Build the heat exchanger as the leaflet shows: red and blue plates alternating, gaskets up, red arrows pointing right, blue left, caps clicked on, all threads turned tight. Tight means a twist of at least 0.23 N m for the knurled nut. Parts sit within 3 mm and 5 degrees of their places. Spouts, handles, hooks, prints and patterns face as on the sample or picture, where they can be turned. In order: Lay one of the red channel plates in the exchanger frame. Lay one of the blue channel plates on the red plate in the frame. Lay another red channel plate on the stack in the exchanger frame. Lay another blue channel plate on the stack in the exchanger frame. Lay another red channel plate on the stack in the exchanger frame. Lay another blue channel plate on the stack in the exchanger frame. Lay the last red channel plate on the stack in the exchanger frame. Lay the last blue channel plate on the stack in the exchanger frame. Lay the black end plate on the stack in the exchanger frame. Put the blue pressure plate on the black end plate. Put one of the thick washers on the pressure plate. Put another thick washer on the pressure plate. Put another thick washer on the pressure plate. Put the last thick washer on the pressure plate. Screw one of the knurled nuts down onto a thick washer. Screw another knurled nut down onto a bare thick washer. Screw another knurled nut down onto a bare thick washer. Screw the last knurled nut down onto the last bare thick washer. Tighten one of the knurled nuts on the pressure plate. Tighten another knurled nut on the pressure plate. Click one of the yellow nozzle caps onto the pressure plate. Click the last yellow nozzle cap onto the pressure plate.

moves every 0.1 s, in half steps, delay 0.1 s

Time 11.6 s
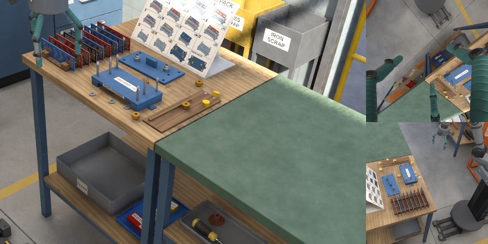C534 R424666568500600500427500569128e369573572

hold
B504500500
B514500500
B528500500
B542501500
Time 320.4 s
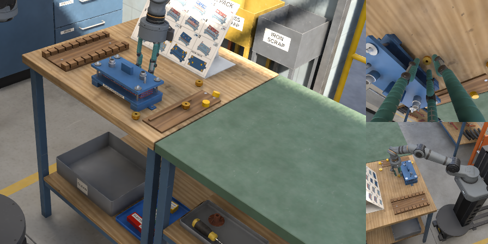C534 R488723654492599491561512578043e440633647

hold
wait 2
R500506500
R498516499
R499524498
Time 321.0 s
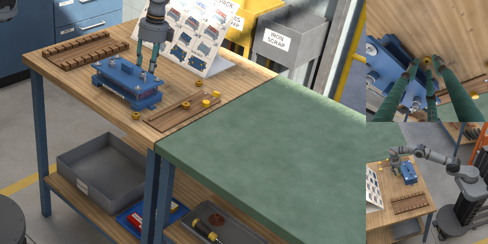C534 R488723654492599491561512578043e440634647

R499528498
R499522498
R498514499
hold
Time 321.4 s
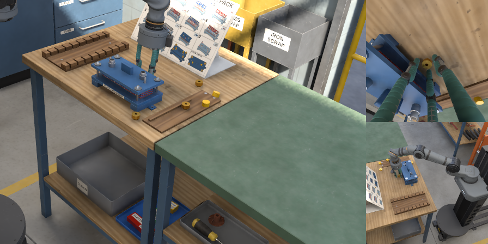C534 R488729654492599491561512578043e440636647

R500502500
hold
R501502498499500502475
hold
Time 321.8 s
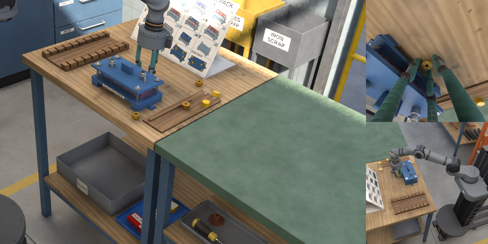C534 R488730654492599491562512578043e440636647

R500502500498500499500
hold
hold
hold
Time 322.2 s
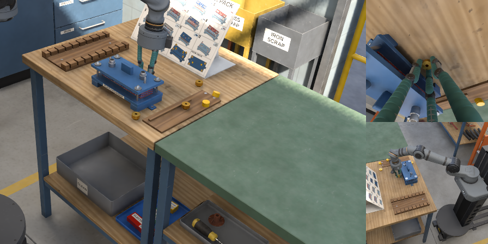C534 R488730654492599491561512578028e440637647

hold
hold
hold
hold
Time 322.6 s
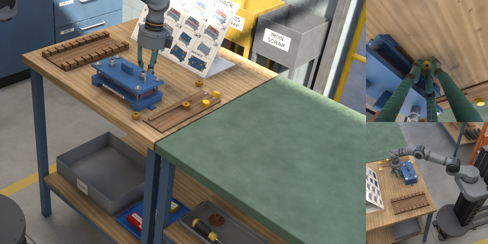C534 R488730654492599491561512578026e440637647

R502488501
R504474501500498500500
R505450504502492501500
R505432506502484501500
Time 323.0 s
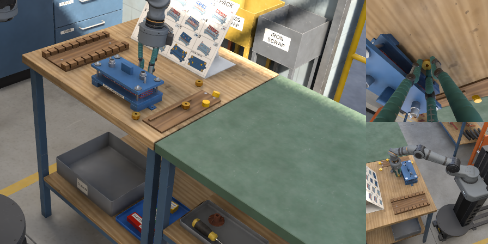C534 R488726654492599491560512579026e440635647

R502426507503468503500
R498432508505450506500
R491448508507432506500
R481468509507420506500
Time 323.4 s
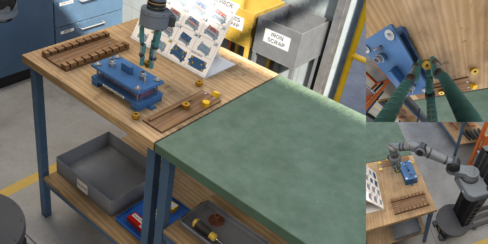C534 R489711656493599492534510594026e438628646

R474482509507416504500
R472488508509414505500
R471490506508414507500
R471492506507414506500
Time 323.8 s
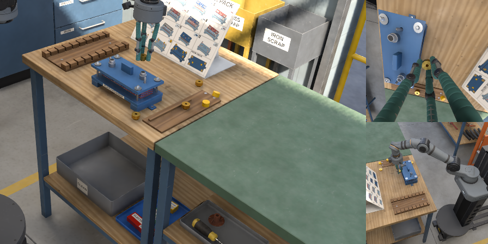C534 R483707657495600494470505595026e434618646

R472492508507412504500
R472492508507412504500
R472492508505412504500
R473492506505414504500
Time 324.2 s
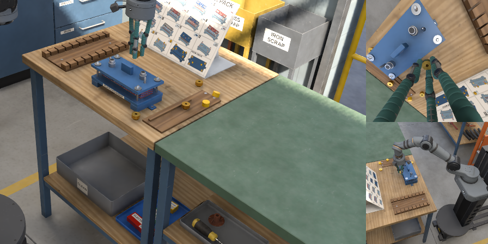C534 R477705659496600495417499556026e429610644

R470490508505414504500
R470490508506414502500
R472492508506412502500
R473492506504412501500
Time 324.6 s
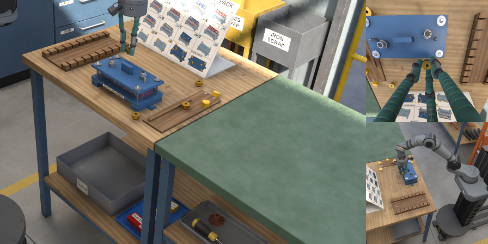C534 R471703661498600497400498502026e424604643

R473492506504414501500
R473492506504414501500
R474494509502414501500
R475500507502418501500
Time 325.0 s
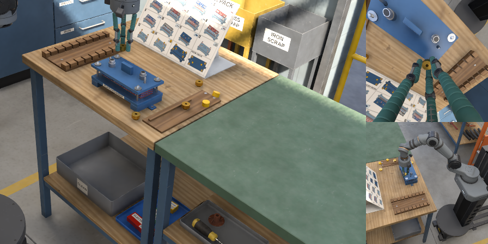C534 R465702662499600499420498439026e420600641

R482508505502434501500
R489514503502452501500
R493514502502472501500
R498512501500486500500
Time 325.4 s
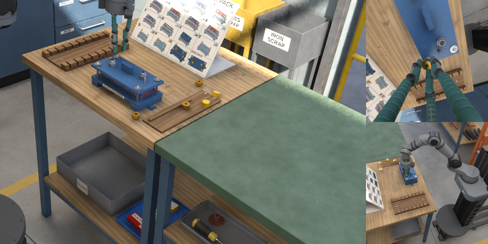C534 R461704663499600500463500407026e418599640

hold
R500502500
hold
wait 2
R500502500
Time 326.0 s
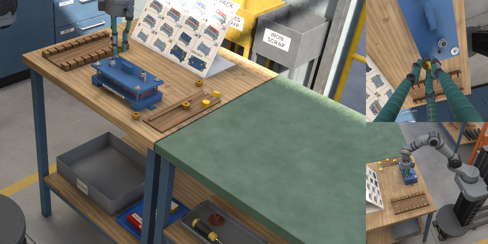C534 R461705663500600500466499406026e418599641

R500504500501500498500
R499508502
R499508502
R500508500
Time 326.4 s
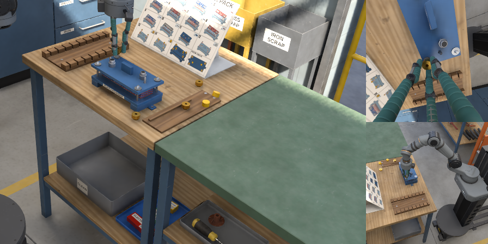C534 R461706663500600500466500406026e418599641

R500508500
R500508500
hold
hold
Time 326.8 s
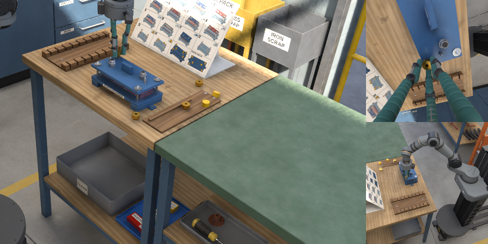C534 R461708663500600500466500406026e419600641

hold
hold
R499498502500522500504
R499498502500550500500
R499498502500578500500e501502498
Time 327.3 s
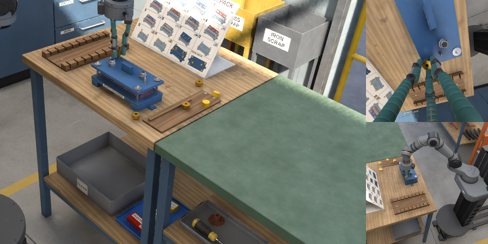C534 R461708663500600500460500408026e419600641

R499498502500598500500
R499498502500608500500
R499498502500610500500
R499498502501610498500
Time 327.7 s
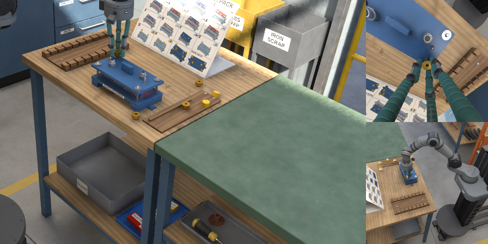C534 R461708663500600500416500446026e419600641

R501498502501608498500
R501498502500608500500
R501498502501610498500
R501498502501610498500
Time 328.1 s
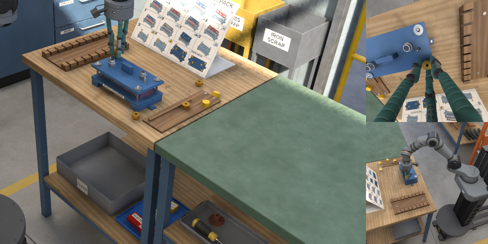C534 R461708663500600500406500535026e419599643

R501498502500608500500
R501498502501608498500
R501498502501610498500
R501498502500610500500
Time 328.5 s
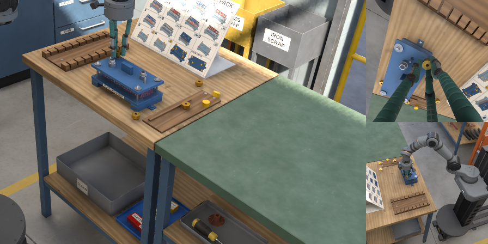C534 R461708663500600500454500589026e419599645

R501498502501610498500
R501498502501610498500
R501498502501608498500
R501498502501608498500
